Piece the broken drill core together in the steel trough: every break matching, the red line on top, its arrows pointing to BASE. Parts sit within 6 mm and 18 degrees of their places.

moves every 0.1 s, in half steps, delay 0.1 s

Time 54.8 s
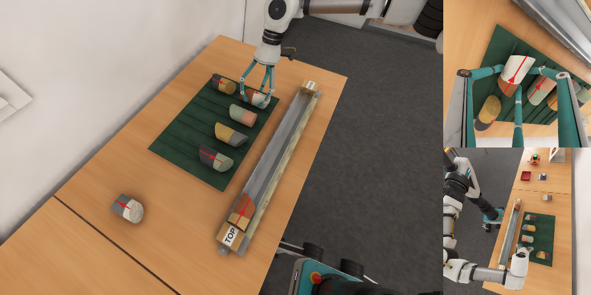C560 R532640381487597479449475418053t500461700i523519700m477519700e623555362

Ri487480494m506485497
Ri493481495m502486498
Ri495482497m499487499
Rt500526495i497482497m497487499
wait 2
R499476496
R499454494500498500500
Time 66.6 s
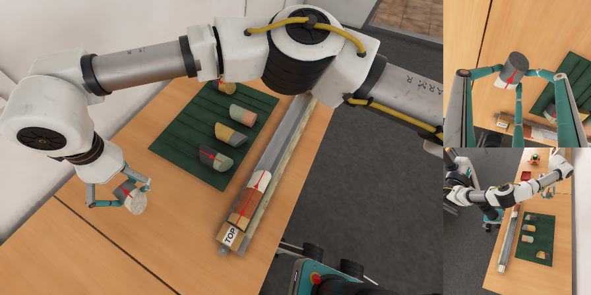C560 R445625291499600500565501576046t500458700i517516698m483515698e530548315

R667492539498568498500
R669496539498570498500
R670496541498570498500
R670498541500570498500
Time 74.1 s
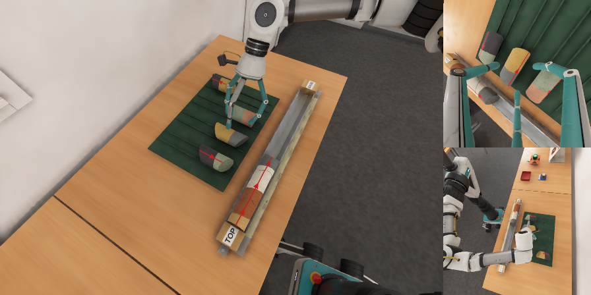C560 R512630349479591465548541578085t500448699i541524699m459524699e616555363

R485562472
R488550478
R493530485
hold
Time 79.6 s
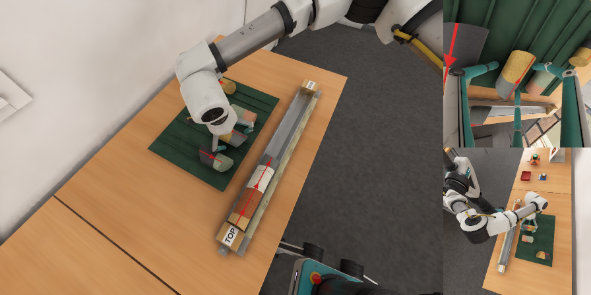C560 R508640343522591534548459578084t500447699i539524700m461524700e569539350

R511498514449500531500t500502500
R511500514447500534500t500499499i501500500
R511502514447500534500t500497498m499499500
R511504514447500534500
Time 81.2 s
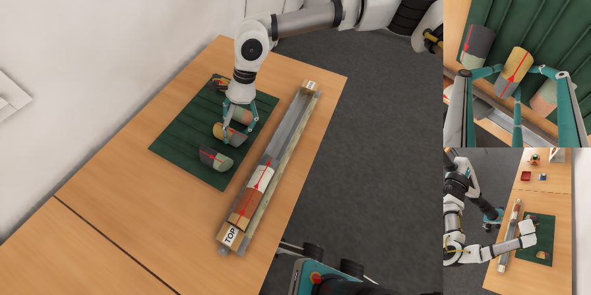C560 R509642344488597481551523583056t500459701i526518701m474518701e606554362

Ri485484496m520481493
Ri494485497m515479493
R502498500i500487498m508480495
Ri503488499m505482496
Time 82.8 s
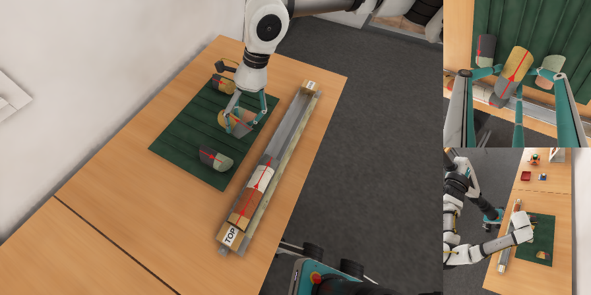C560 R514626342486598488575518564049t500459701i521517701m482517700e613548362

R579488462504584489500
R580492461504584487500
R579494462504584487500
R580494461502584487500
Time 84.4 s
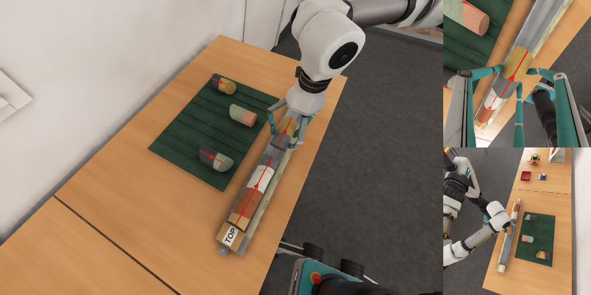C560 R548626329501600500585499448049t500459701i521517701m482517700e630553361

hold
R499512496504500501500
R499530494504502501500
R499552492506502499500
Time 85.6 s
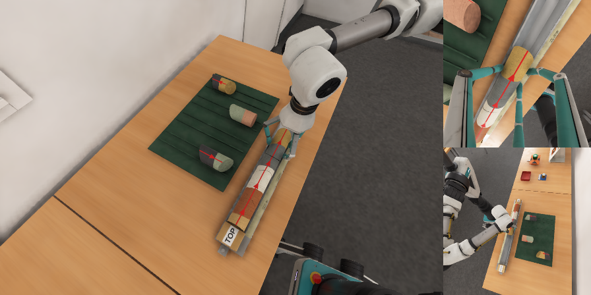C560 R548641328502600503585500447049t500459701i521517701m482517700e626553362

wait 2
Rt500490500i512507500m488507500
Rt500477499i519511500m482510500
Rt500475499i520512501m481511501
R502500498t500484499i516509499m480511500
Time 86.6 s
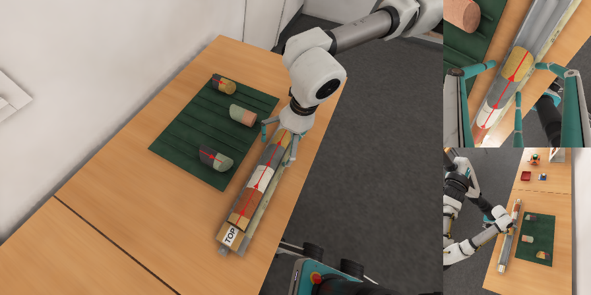C560 R548641328501600503585501447094t500442700i543527700m457528700e627553362

Ri499498500
Rm501499500
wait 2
R499474496
R498452498
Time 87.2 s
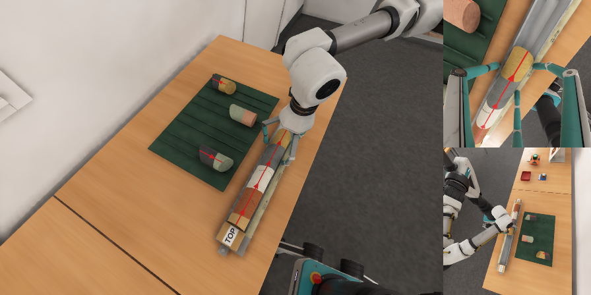C560 R548641328501600503585501447085t500448700i541524700m459524700e627553362

R488428510500490498500
R475422529497480494500
R454434561494460489500
R434454587493444485500e440470505
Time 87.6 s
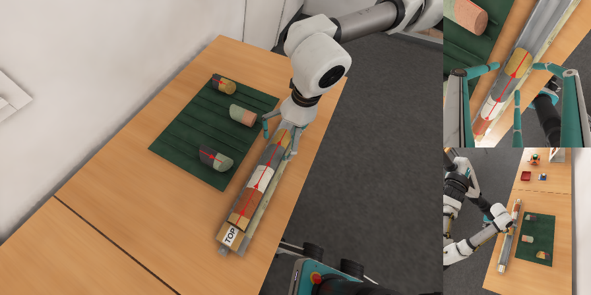C560 R546633329502600503586500450085t500448700i541524700m459524700e626552361

R422472607493430481500e416464505
R413484619494424479500e396460498
R410488624496420478500
R410488624498420478500
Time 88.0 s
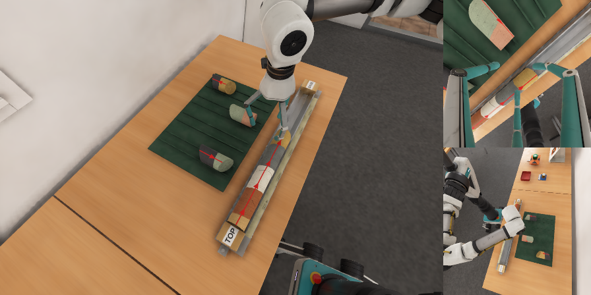C560 R536627344511599500597490479085t500448700i541524700m459524700e615547362

R410488622500418478500
R410490620504418479500
R410490620506418479500
R412490619509418480500
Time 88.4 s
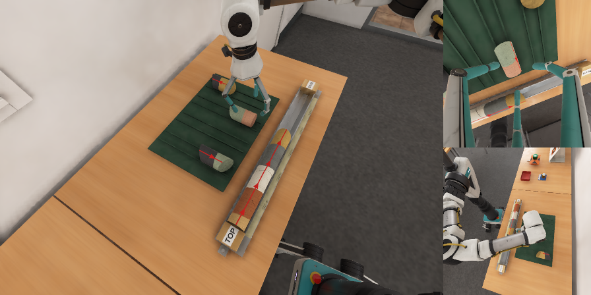C560 R523626363521598506595478520085t500448700i541524700m459524700e596542360

R413490619513418479500e382490462
R415490617515418481500
R422492609515424483500
R430492600516430485500
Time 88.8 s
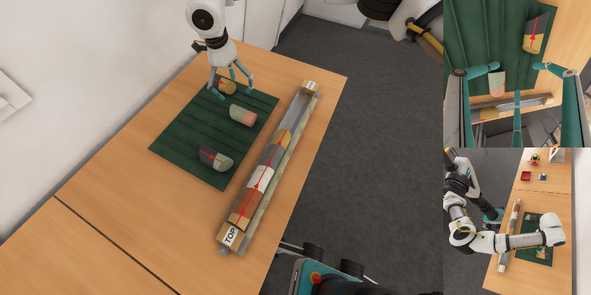C560 R510625382527594519576467556085t500448700i541524700m459524700e578541355

R447498580512444490500
R463502557511458494500
R482504534508474497500
hold
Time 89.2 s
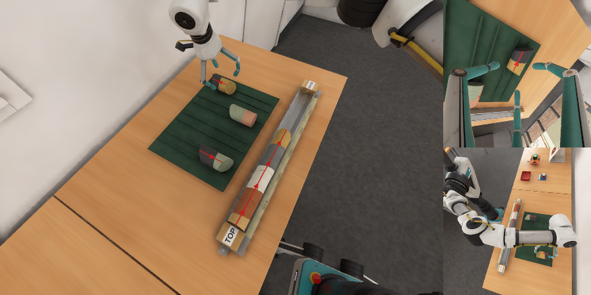C560 R500625397525591533552459574085t500448700i541524700m459524700e569542351

hold
hold
hold
hold
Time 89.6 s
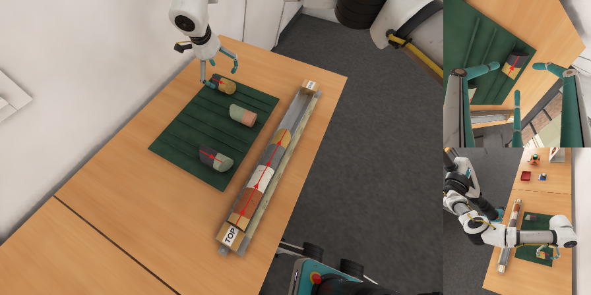C560 R499625400523590536548457577085t500448700i541524700m459524700e568542350

R507516505
R511538514
R516562523
R519572527
R519564525
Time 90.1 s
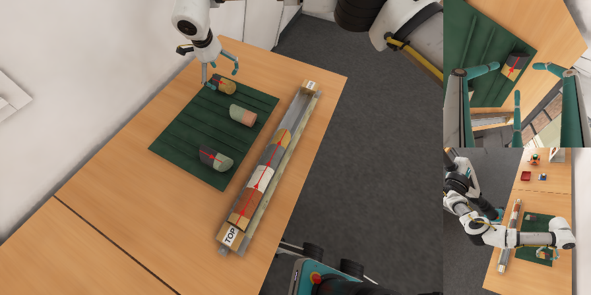C560 R500630401523590536548457577085t500448700i541524700m459524700e568544351

R515550518
R510530510502498502500
hold
hold
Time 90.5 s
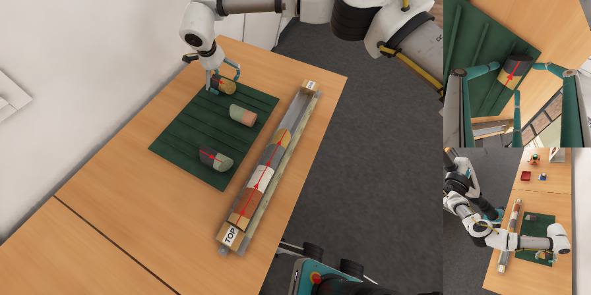C560 R502639405523590536548457577085t500448700i541524700m459524700e569549352

hold
R502496498500500500500
hold
hold
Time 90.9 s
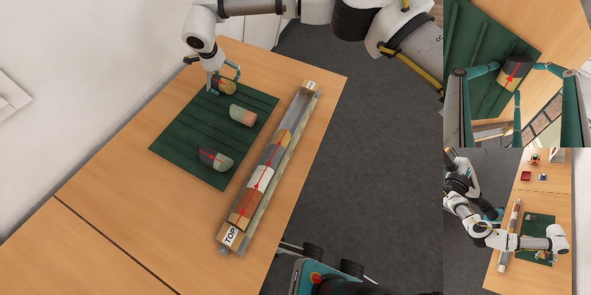C560 R502640406522590537547457577085t500448700i541524700m459524700e569549352

Rt500514500i490494500m510494500
Rt500518501i485491502m515491502
Rt500527496i480489498m520488498
Rt500527495i480488497m520488497
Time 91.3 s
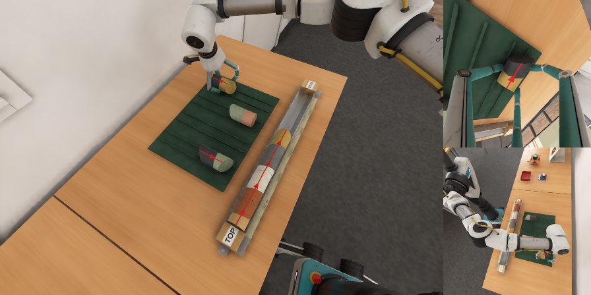C560 R502640405522590537547457577063t500459701i531519701m469519701e569549352

Rt500527494i480485494m520485494
Rt500525496i488484496m513484496
Ri495485498m505485498
Ri500486499m500486499
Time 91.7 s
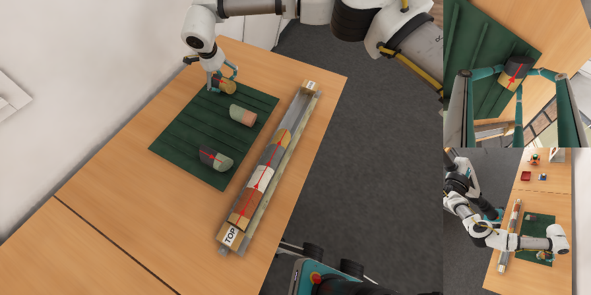C560 R502640405522590537547457577051t500461700i521519700m479519700e569549352

Ri502487499m498487499
Ri504487499m496487499
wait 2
R504476497
R504454497500502500500
R510422490498510502500
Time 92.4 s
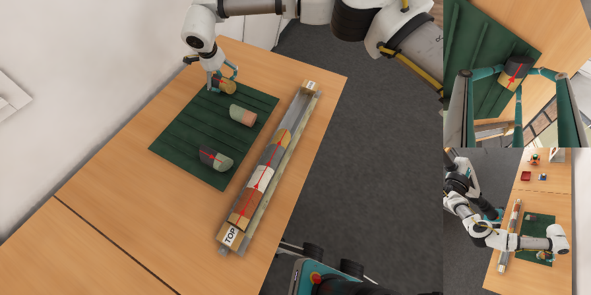C560 R502639405522590537547457577053t500461701i523518700m477518700e569549352

R521402480495524505500
R544408460491542508500
R569428443488558510500
R591454427486568513500
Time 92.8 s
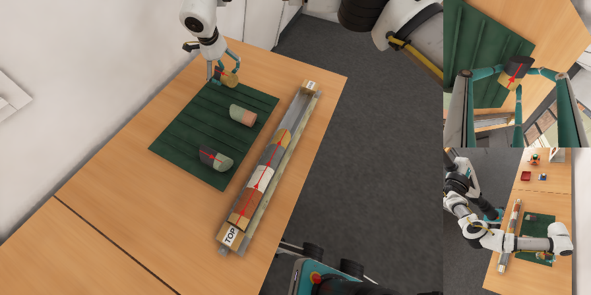C560 R505628404524591533555459573053t500461701i523519700m477519700e572544353

R605474418486574515500e599490533
R612486411487578517500
R616490408489580518500
R617492406491582520500
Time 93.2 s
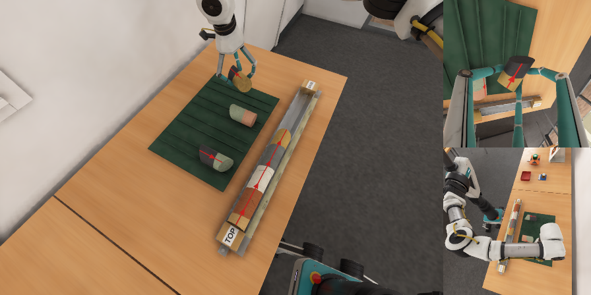C560 R519623392526595518580469550053t500461701i523519700m477519700e587541358

R617494406491582520500
R617494406494582521500
R619494404496580521500
R619494402500580520500
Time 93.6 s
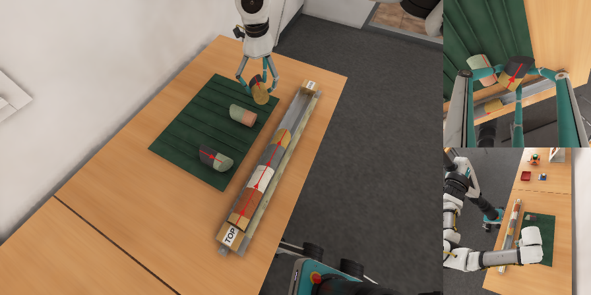C560 R536623378520598504597480513053t500461701i523519700m477519700e611545362

R619494402502580520500
R611494407503576520500
R601498415503570518500
R578504433502556514500e603566463
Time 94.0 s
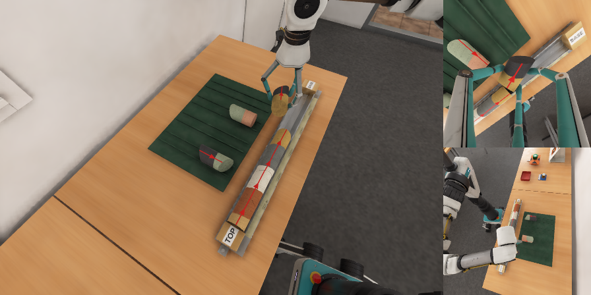C560 R553623363509600499596491473053t500461701i523519700m477519700e636555360

R554508452502540510500e574554471
R529506470501524504500e540536483
hold
R506498491500506500500
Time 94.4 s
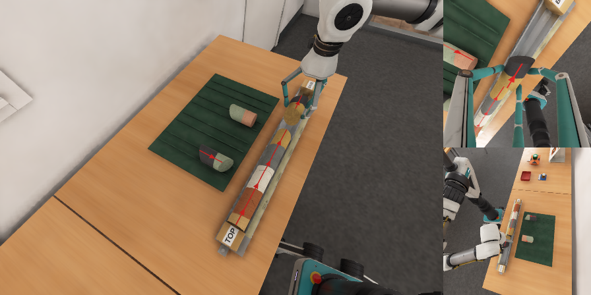C560 R563625355502600499586498450053t500461701i523519700m477519700e650564355

hold
hold
hold
R496514491
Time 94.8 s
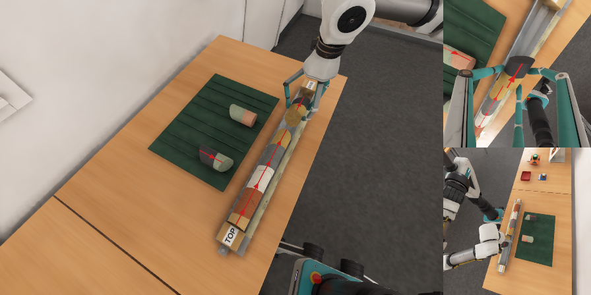C560 R564625354502600499585498447053t500461701i523519700m477519700e651565355

R489532484
R483554475
R480564467
R482560467
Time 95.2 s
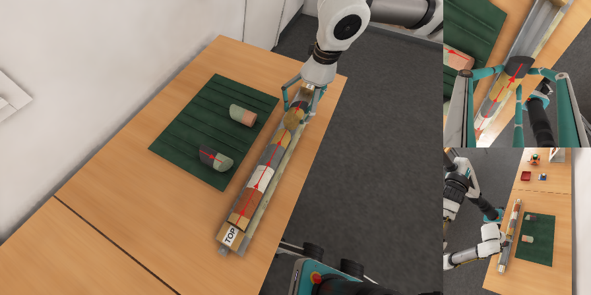C560 R562629353502600499585498447053t500461701i523519700m477519700e650564355

R484550468
R487534474
R490524479
hold
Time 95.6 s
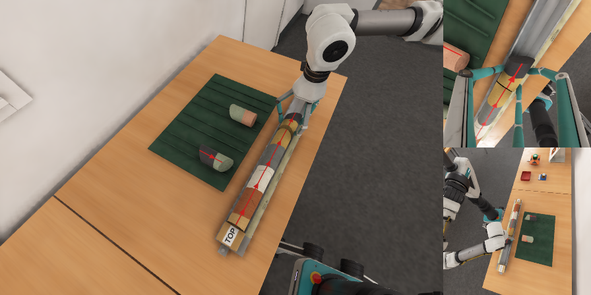C560 R560639348502600499585498447053t500461701i523519700m477519700e647563356

hold
hold
R501496496
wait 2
Rt500480500i517510500m483510500
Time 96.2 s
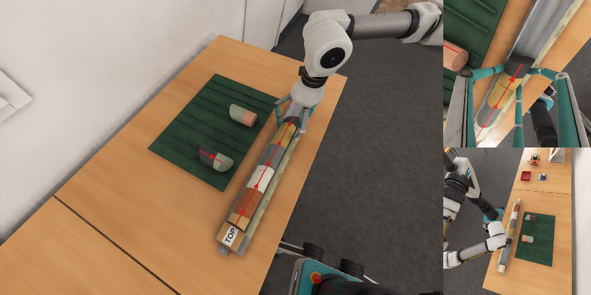C560 R559640347502600499585498447053t500461701i523519700m477519700e646562357

Rt500476499i519511500m481511500
Rt500474500i519512500m481512500
R500500498t500491499i508504499m492504499
Rt500506499i499496499m501496499
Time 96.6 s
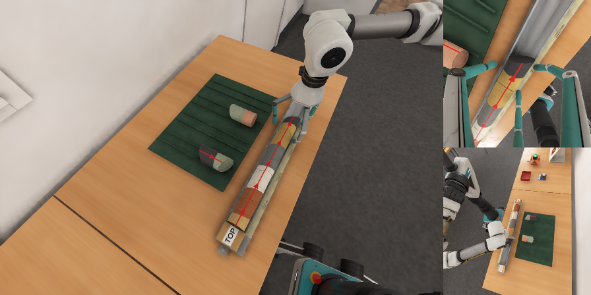C560 R559640347502600499585498447095t500439700i541529700m459529701e646562357

Rt500511499i496493499m504493499
Rt500509500i496494500m504494500
hold
Rt500502500
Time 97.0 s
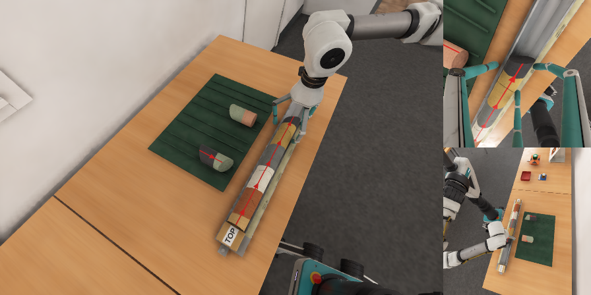C560 R559641347502600499585498447085t500446699i540524699m460524699e646562357

hold
hold
R501476496
R497454494
R482434489502510502500
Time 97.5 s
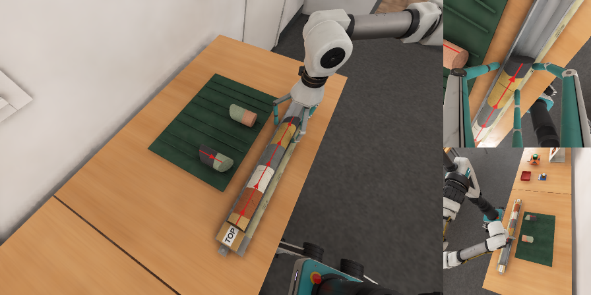C560 R559640347502600499585498447082t500448699i539523700m461523700e646562357

R464428478503522504500
R435442465505542505500
R412460451507558507500
R394478442510570508500e389434526
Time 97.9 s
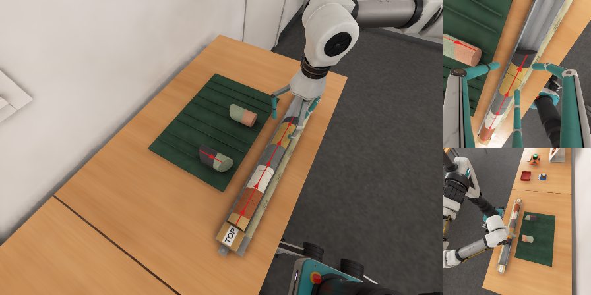C560 R553630344500600501578501437082t500448699i539523700m461523700e642559358

R385488437512576510500
R383494434512578510500
R383496434512578508500
R381496434514578508500
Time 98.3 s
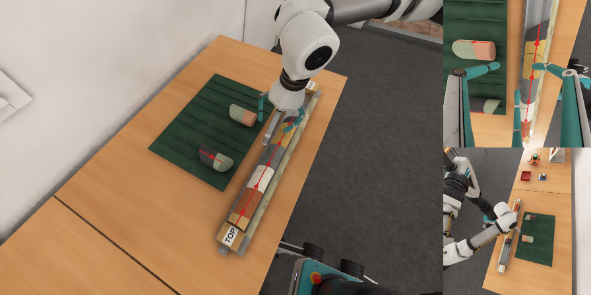C560 R536628336497600508548508413082t500448699i539523700m461523700e623549362

R378496432513580506500
R378496432515580505500
R378496432515580503500
R378496432514580501500e322444434
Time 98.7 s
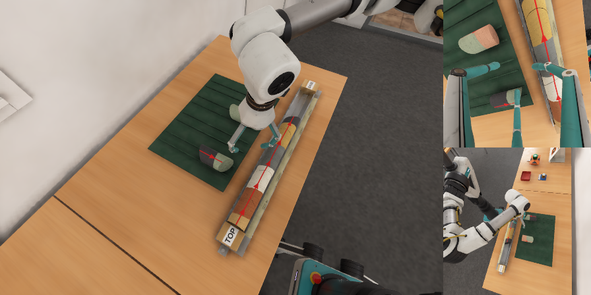C560 R517628327500599516509515402082t500448699i539523700m461523700e597540360

R379496434514578501500
R383498437514574500500
R395498444514568500500
R417504456510554498500
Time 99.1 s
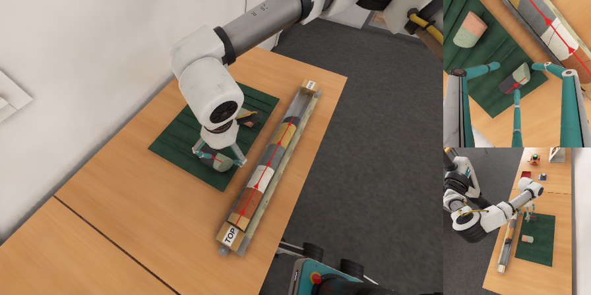C560 R500628318508597521470523407082t500448699i539523700m461523700e570533349

R441508468508540499500
R466506482504524499500
hold
R495500495500506502500
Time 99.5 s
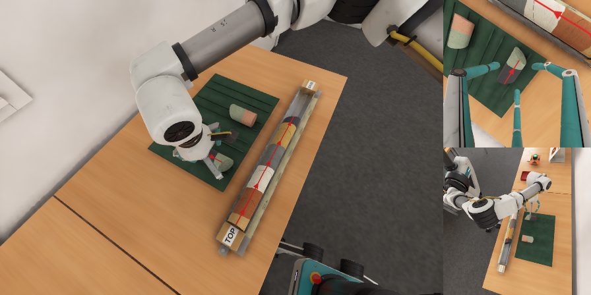C560 R491629313514596523451527417082t500448699i539523700m461523700e555533340

hold
hold
hold
R503516504
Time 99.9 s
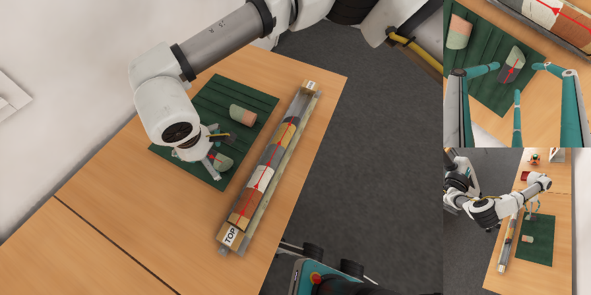C560 R490629313514596523450527418082t500448699i539523700m461523700e554534339

R504534509
R507554515
R509562519
R509556515
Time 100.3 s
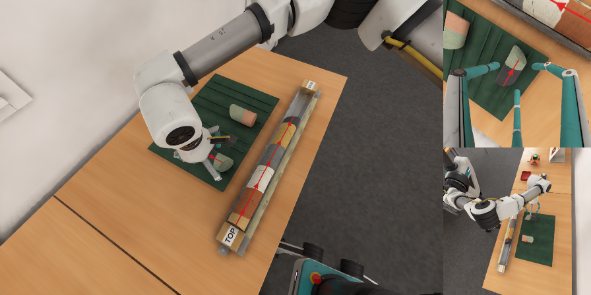C560 R491634315514596523450527418082t500448699i539523700m461523700e554536340

R508546511
R505528505
hold
hold
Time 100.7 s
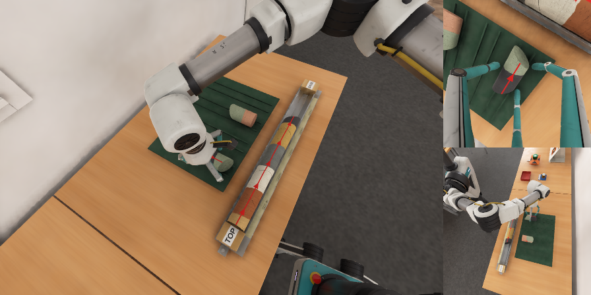C560 R492642317514596523450527418082t500448699i539523700m461523700e555540341

hold
hold
Rt500514500i490494500m510494500
Rt500517502i486492502m514492502
Rt500525497i481489498m520488498
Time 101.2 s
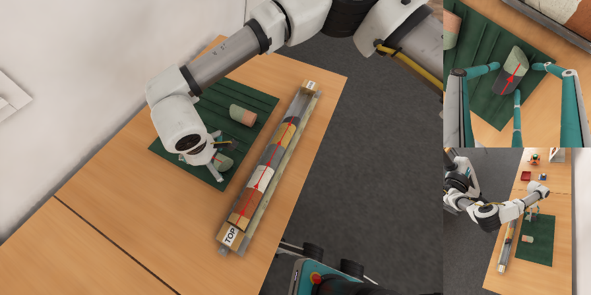C560 R492642317514596523450526418077t500451700i537522700m463522700e555540341

Rt500527495i480488497m520488497
Rt500527495i479485494m522484494
Rt500524496i485483495m519480493
Ri493484497m513480494
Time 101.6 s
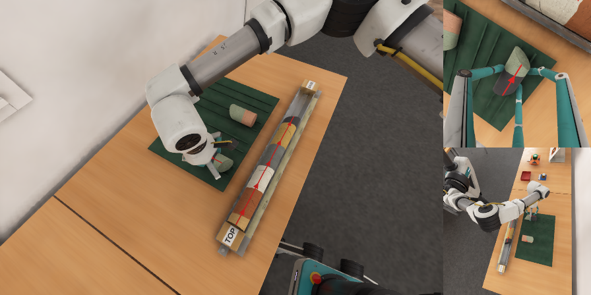C560 R492642317514596523450527418050t500461700i521518700m480518700e555540341

Ri499486498m507482495
Ri502487499m503483497
Rt500526495i504488499m501484497
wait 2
R501476496
